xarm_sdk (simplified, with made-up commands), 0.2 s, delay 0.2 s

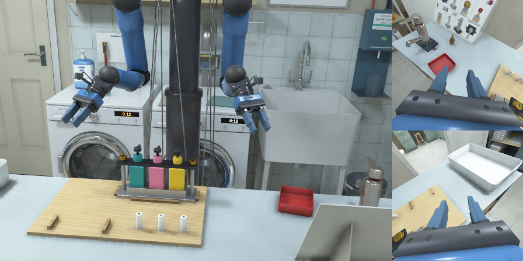R 412 -338 232, 69 -44 -57, -53 -85 0, 48. L 418 310 245, 67 40 -63, 49 -87 -3, 45. Base. Camera 1687 179 698, -93 -6 -35, -8 100 3
right.set_servo_cartesian([411.9, -337.6, 231.7, -179.9, -55.1, -32.2])
right.set_gripper_position(432)
left.set_servo_cartesian([418.1, 310.2, 245.4, -177.1, -50.8, 27.1])
left.set_gripper_position(403)
base.move(0.0, 0.0, 0.0)

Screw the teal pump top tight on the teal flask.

right.set_servo_cartesian([412.3, -337.9, 231.4, -179.9, -55.0, -32.2])
left.set_servo_cartesian([412.7, 337.0, 231.8, -180.0, -54.9, 32.0])
base.move(0.0, 0.1, 0.0)
